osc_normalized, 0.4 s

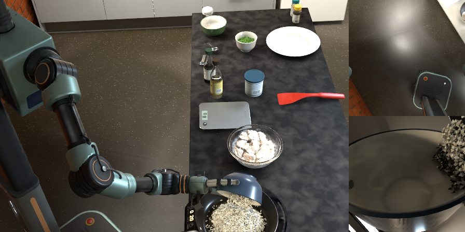R 346 -704 211, 63 -78 4, 38 27 -88, 123, tips 0 -72 146, 12 72 146, -12 65 147. L 334 332 564, 40 15 -91, 19 -98 -7, 126, tips 0 75 145, 12 -74 147, -12 -74 147. Camera -357 -1308 1396, 46 57 -68, 73 -68 -8

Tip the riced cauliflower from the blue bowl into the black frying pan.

[-0.132, -0.055, 0.003, 0.143, -0.360, -0.066, -0.71, 0.000, 0.000, 0.000, 0.000, 0.000, 0.000, 0.000, 0.000, 0.000, 0.000, 0.000, 0.000, 0.000, 0.000, 0.000, -1.00, 0.000, 0.000, 0.000, 0.000, 0.000, 0.000, 0.000, 0.000, 0.000]
